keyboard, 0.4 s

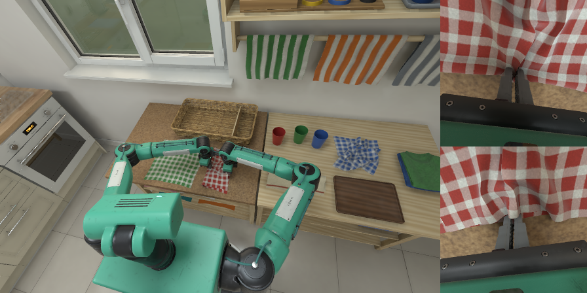R -55 1025 568, 0 100 0, 22 0 98, 4. L -176 1025 612, 1 100 0, -28 0 -96, 6. Base. Camera 1038, -9 80 59, 99 11 0

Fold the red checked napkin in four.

R> s1 x1 L> d1 s1 x3
